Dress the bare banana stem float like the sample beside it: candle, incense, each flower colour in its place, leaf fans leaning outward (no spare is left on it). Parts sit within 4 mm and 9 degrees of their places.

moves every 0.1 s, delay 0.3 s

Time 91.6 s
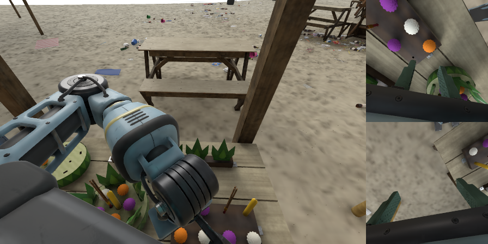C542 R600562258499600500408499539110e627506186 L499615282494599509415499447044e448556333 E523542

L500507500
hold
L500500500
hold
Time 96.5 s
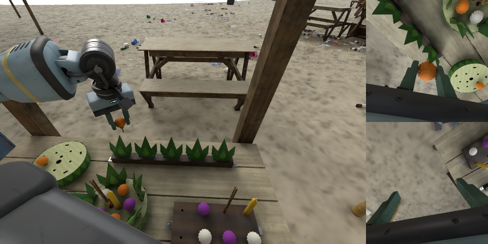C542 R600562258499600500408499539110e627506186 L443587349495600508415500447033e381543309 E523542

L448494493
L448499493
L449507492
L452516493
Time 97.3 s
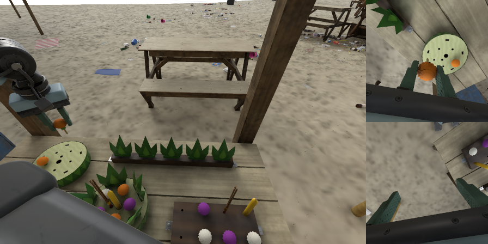C542 R600562258499600500408499539110e627506186 L403591344495599509415500447033e361547278 E523542

L490544499
L495539499
L498528499500500500500
L499517500
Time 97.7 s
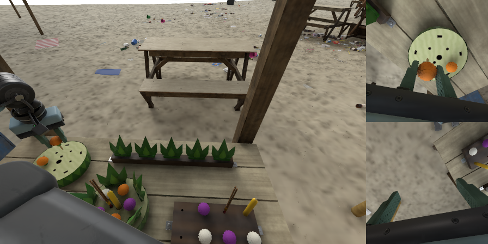C542 R600562258499600500408499539110e627506186 L394612343495599509415500447033e359547272 E523542

L500507500
L500502500
hold
hold
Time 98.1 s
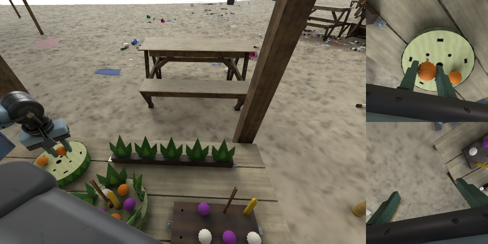C542 R600562258499600500408499539110e627506186 L393619343495600509415500447033e359547273 E523542

L500502500
L500504499
L500506499501500500500
L500506500e499504498
L500505500
L500505500
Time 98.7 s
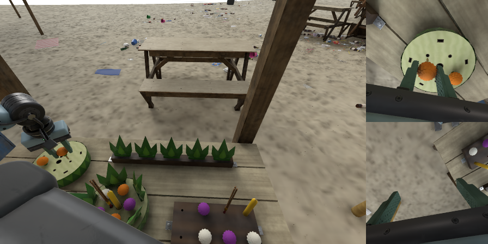C542 R600562258499600500408499539110e627506186 L393620343495599509415500447033e359547273 E523542

L500506500
L500506500
L500507500
L500509500
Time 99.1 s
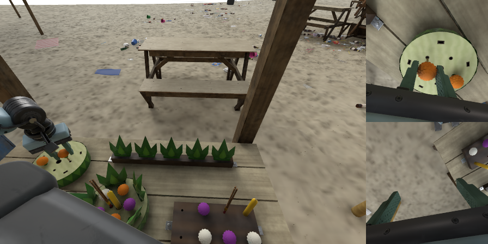C542 R600562258499600500408499539110e627506186 L393623343495599509415501447033e359548273 E523542

L500510500
L500509500
L500508500
L501506500
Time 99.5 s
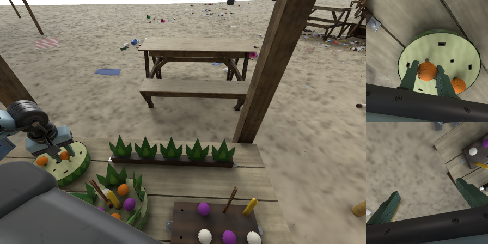C542 R600562258499600500408499539110e627506186 L393626343495599509415501447033e359548274 E523542

L501503500
L500501500
hold
hold
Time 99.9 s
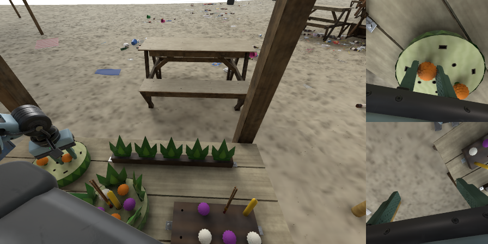C542 R600562258499600500408499539110e627506186 L393629343495599509415501447033e360548275 E523542

L500500500500500500511
hold
hold
hold
hold
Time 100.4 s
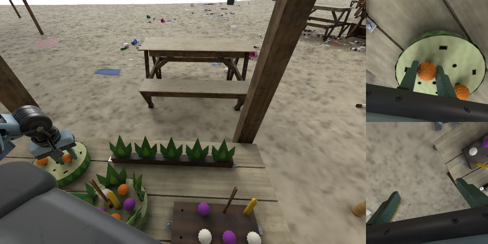C542 R600562258499600500408499539110e627506186 L393629343495599509415501447044e360548275 E523542

hold
L500492499
L501481498
L504467497
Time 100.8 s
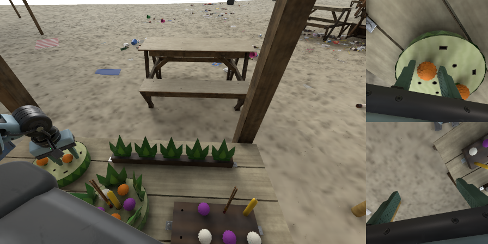C542 R600562258499600500408499539110e627506186 L393629343495599509415501447044e360548275 E523542

L507456495
L517453494
L528456494e501502505
L539465495e505503518
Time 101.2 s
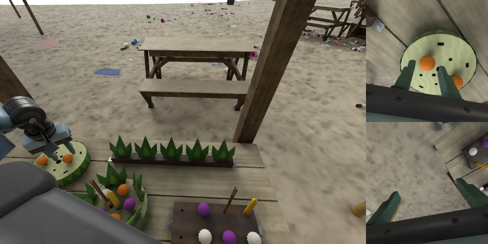C542 R600562258499600500408499539110e627506186 L396613341495599510415501447044e359547271 E523542

L547474496
L552484496
L555491496
L556497496
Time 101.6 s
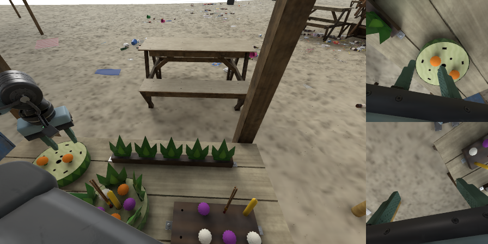C542 R600562258499600500408499539110e627506186 L414599339495599510415501447044e361547277 E523542

L556500496
L555502494
L555502491e532496542
L554502487e536495540
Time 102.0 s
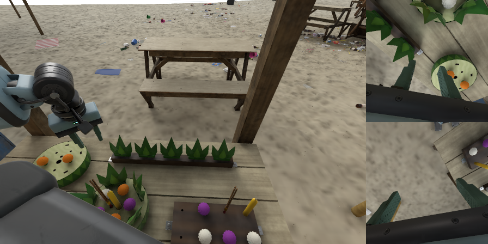C542 R600562258499600500408499539110e627506186 L438598336495599509415500447044e370546296 E523542

L553502484e537496537
L552503480
L550503476
L548502472
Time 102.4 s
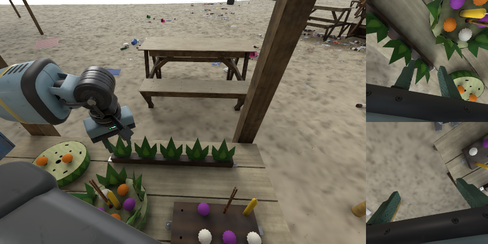C542 R600562258499600500408499539110e627506186 L461599330495599509415500447044e385544314 E523542

L546503469e550498526
L544503466e552497522
L542502463e554499518
L540503461e557500514
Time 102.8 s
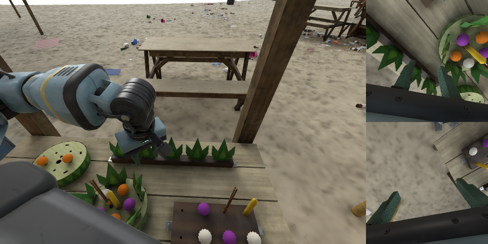C542 R600562258499600500408499538110e627505186 L480600319494599509415500447044e407544327 E523542

L538506460
L537508460
L536511460
L534520462
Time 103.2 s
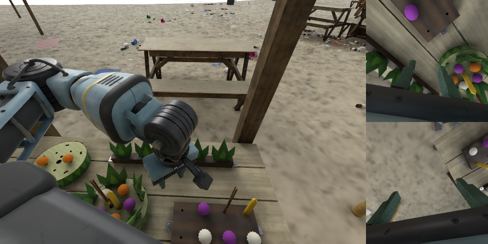C542 R600562258499600500408499539110e627506186 L497601302494599509415500447044e432544333 E523542

L531527466
L523532475500501499500
L515534484
L507528492
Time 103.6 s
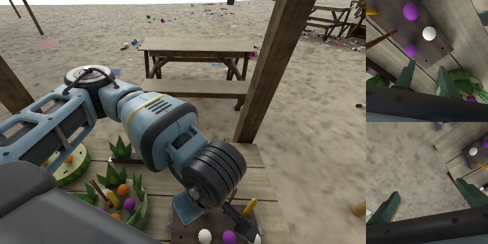C542 R600562258499600500408499539110e627505186 L513611284494599509415500447044e457550331 E523542

L502518498
L500509500500500500500
hold
hold
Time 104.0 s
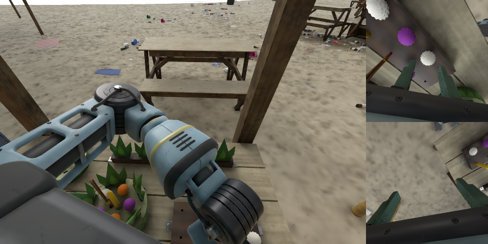C542 R600562258499600500408499539110e627506186 L516621281495599509415500447044e464558329 E523542

hold
L499505500
L499511500
L499518501e500507499
L499521501
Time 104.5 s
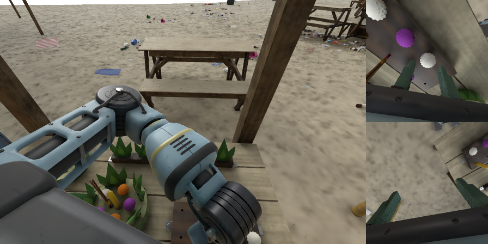C542 R600562258499600500408499539110e627506186 L516623281495599509415500447044e464559329 E523542

L499518500
L499511500
L500505500
L500502500
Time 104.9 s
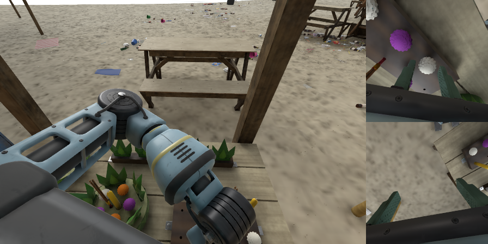C542 R600562258499600500408499539110e627506186 L515631281495599509415500447044e463562328 E523542

hold
L500500500500500500497
hold
hold
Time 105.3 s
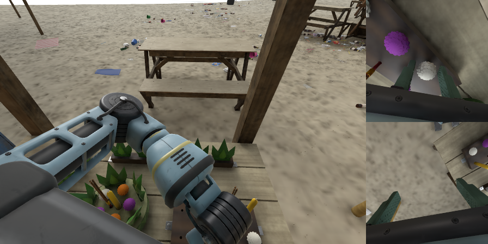C542 R600562258499600500408499539110e627506186 L515632281495599509415500447044e463563328 E523542

L500500500500500500497
hold
L500500500500500500497
hold
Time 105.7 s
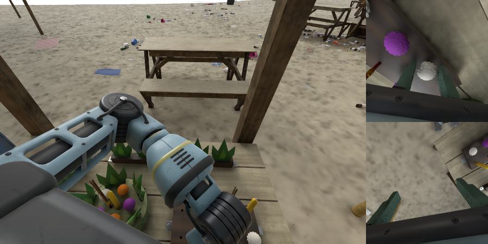C542 R600562258499600500408499539110e627506186 L515632281495599509415500447038e463563328 E523542

L500500500500500500497
hold
L500500500500500500497
hold
hold
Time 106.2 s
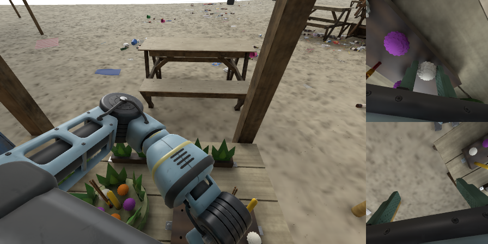C542 R600562258499600500408499539110e627506186 L515632281495599509415500447033e463563328 E523542

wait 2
L500492500
L500481500
L499466501
L496455504
L490452511
L483455520
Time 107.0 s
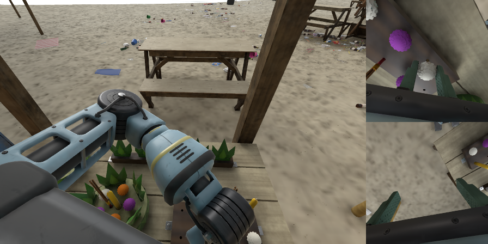C542 R600562258499600500408499539110e627506186 L515621281495599509415500447033e463559329 E523542

L476464529
L470473535
L467481539
L465488541e440490498
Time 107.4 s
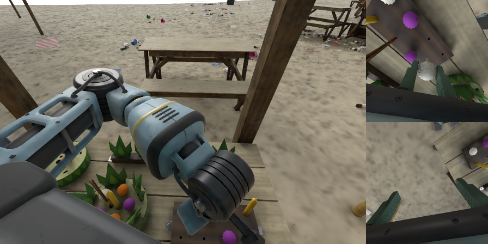C542 R600562258499600500408499539110e627506186 L507604291495599509415501447033e451547333 E523542

L464494542e441494493
L464497542e444498489
L463499541
L461500540
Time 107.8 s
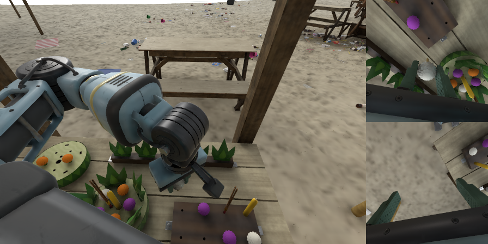C542 R600562258499600500408499539110e627506186 L492599310495599509415501447033e425543332 E523542

L459500538
L457500535
L455500532
L454499530
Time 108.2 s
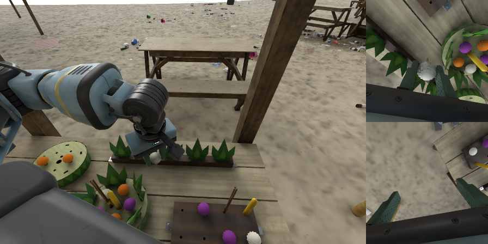C542 R600562258499600500408499538110e627506186 L477599325495599509415501447033e402544325 E523542

L452499527
L450500524
L449500521
L448500518499500500500
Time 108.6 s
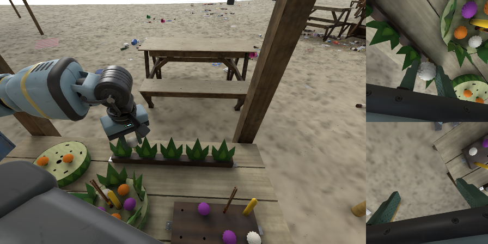C542 R600562258499600500408499539110e627506186 L457599338495599509415501447033e385546313 E523542

L447500514
L446500512
L446501510
L446503509
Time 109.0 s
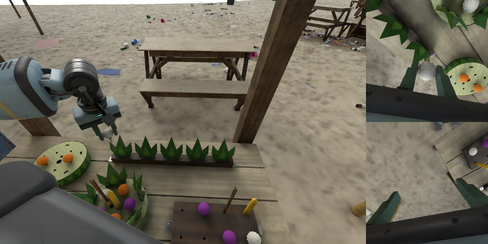C542 R600562258499600500408499539110e627506186 L434599347496600508415501447033e372546299 E523542

L446506509
L447510508
L450518508e491504480
Re500500500 L454525507e494505485
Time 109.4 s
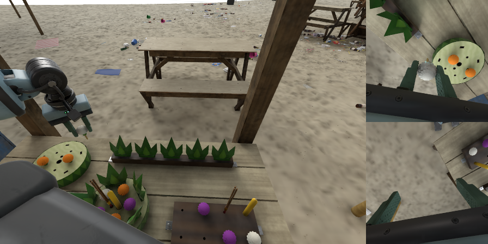C542 R600562258499600500408499539110e627506186 L410600351496600509415501447033e364546286 E523542

L465530505
L477530505
L488530501
L496517501
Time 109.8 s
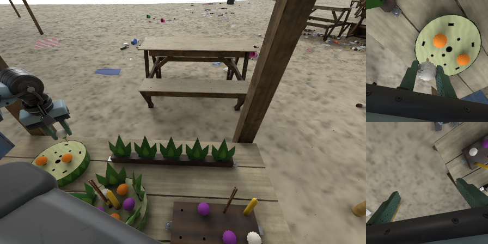C542 R600562258499600500408499539110e627506186 L389612355496600509415501447033e362548280 E523542

L500508500
hold
hold
hold
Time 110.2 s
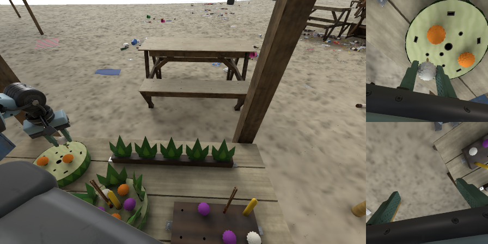C542 R600562258499600500408499538110e627506186 L387619355495600509415501447033e362548280 E523542

hold
hold
L500499501
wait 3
L501503500
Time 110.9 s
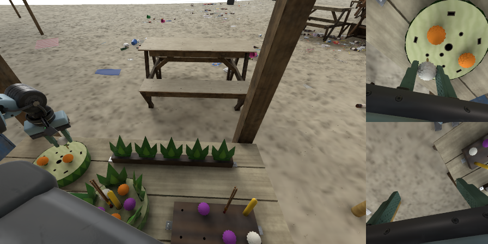C542 R600562258499600500408499539110e627506186 L387619355495600509415501447033e362548280 E523542

L501505500
L500506500
L500506500
L500506499
L500506499
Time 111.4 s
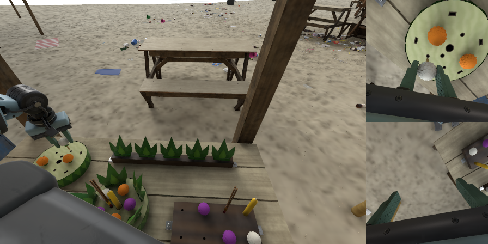C542 R600562258499600500408499539110e627506186 L388621355495600509415501447033e362548281 E523542

L500506500
L500506501
L500507500
L500508500
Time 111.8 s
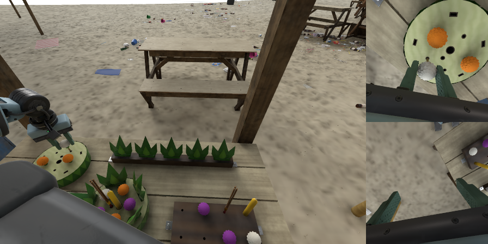C542 R600562258499600500408499539110e627506186 L388623355495600509415501447033e362548281 E523542

L500510500
L500510500
L500508500
L500506500
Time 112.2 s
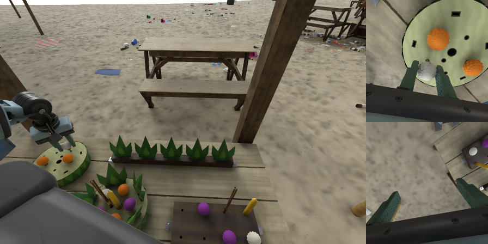C542 R600562258499600500408499539110e627506186 L388627355495600509415501447033e362548282 E523542

hold
L500501500
hold
hold
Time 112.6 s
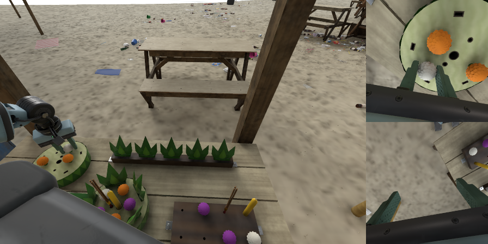C542 R600562258499600500408499539110e627506186 L388629355495600509415501447033e363548283 E523542

L500500500500500500511
hold
hold
hold
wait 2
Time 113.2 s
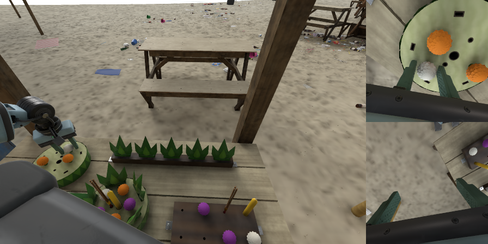C542 R600562258499600500408499539110e627506186 L388629355495600509415501447044e363548283 E523542

L500492499
L501482498
L504468497
L509458495
L519457491
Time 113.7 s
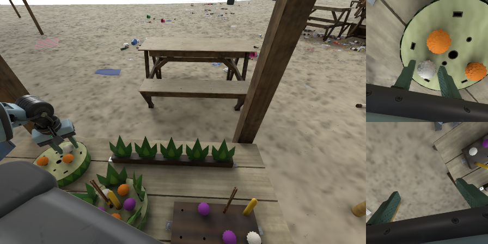C542 R600562258499600500408499539110e627506186 L388626355495600509415501447044e362548281 E523542

L530462488500499500500
L540472486e501501505
L547481485e504502511
L550487484499499500500
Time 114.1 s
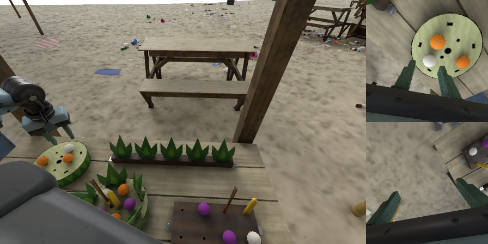C542 R600562258499600500408499539110e627506186 L398606350495599509416501446044e361546279 E523542

L551490484
L552492484
L552492484500499499500
L551492483500498499500
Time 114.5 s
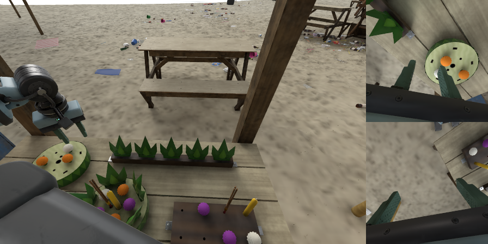C542 R600562258499600500408499539110e627506186 L417601344495599509416500446044e364546285 E523542

L551491482e522494534
L551491482500499500500
L550491481500498500500
L550492479
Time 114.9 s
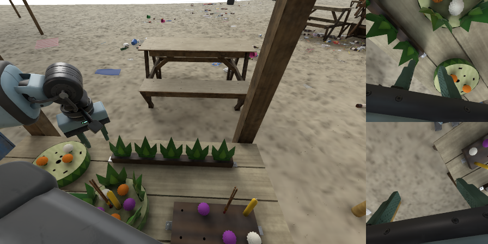C542 R600562258499600500408499539110e627505186 L442596335495599509417501444044e372545299 E523542

L550491478
L549491477500499500500
L549491475500498500500e548490532
L548491474e551488528
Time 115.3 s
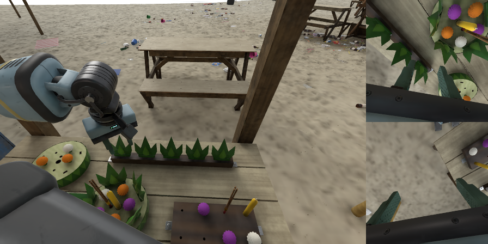C542 R599562258499600500408499539110e627505186 L464593325494599509418500443044e387542315 E523542

L547492474500498499500e553488523
L547491473e555489519
L546491471e557490515
L545492470499499500500e559489510
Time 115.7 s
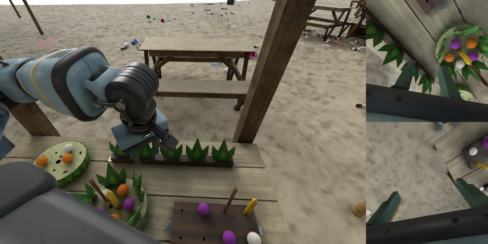C542 R599562258499600500408499539110e627505186 L482589315494599509420500441044e410538328 E523542

L545492469500498500500
L545491469
L544491469500499499500
L544493469
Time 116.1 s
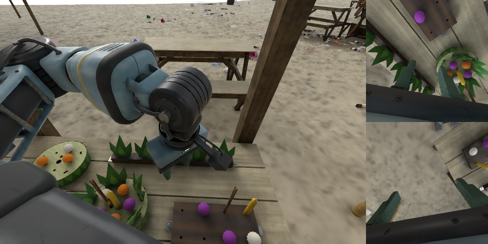C542 R600562258499600500408499538110e627505186 L504585300493599509421500439044e437533332 E523542

L543497469499499500500e554492487
L539507472499499500500
L533519477500499499500
L523533484
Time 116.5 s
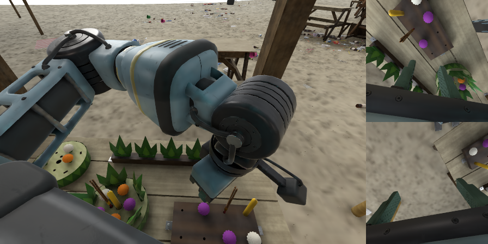C542 R600562258499600500408499539110e627506186 L521583288493599508422500438044e462529329 E523542

L515543491500499499500
L507551496
L502553499500500500500
L500549500
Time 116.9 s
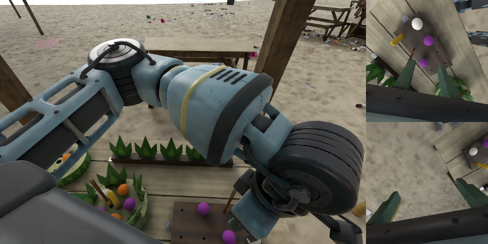C542 R600562258499600500408499539110e627506186 L532596281493599508423500436044e476536325 E523542

L500542500
L500530500
L499518501
L500508500
